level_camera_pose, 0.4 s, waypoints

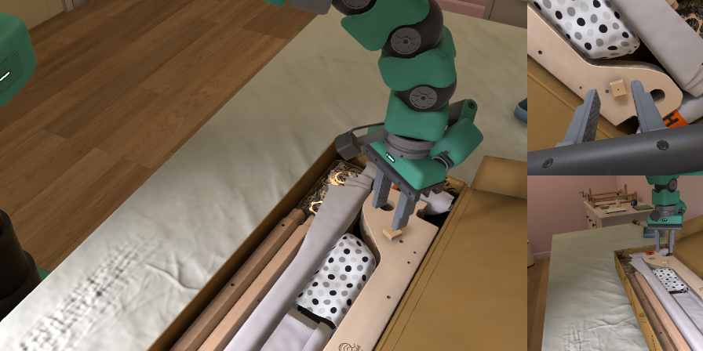R 187 549 532, -2 100 0, -45 -1 89, 37. Camera 1413, 1 67 74, 100 -1 0
R547637383498600500455499589037

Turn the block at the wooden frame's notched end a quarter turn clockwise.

R550641384499600500450500586037
